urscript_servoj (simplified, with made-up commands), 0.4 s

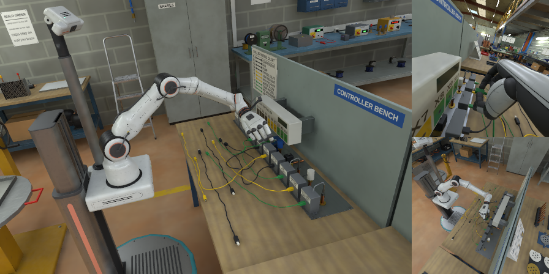R joints -16 49 74 142 -93 -5, 794 -39 193, 38 -39 -84, -15 -92 36, 0, tips 26 52 154, 26 82 156, 9 65 89, -14 62 79, -31 60 71. Torso joints 546. Base. Camera 278 -1170 912, 15 87 -47, 97 -22 -11
servoj([-0.2816, 0.8485, 1.2848, 2.4697, -1.6177, -0.0843])
rq_move(254)
set_thumb([0.026, 0.052, 0.154])
set_index([0.026, 0.082, 0.156])
set_middle([0.009, 0.065, 0.089])
set_ring([-0.014, 0.062, 0.079])
set_little([-0.031, 0.060, 0.071])
set_torso([0.546])
set_base([0.000, 0.000, 0.0000])

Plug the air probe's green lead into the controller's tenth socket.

servoj([-0.2639, 0.8466, 1.2870, 2.3652, -1.4864, -0.1950])
rq_move(255)
set_thumb([0.026, 0.063, 0.149])
set_index([0.028, 0.071, 0.151])
set_middle([0.009, 0.064, 0.089])
set_ring([-0.014, 0.061, 0.079])
set_little([-0.030, 0.060, 0.072])
set_base([0.000, 0.000, 0.0001])
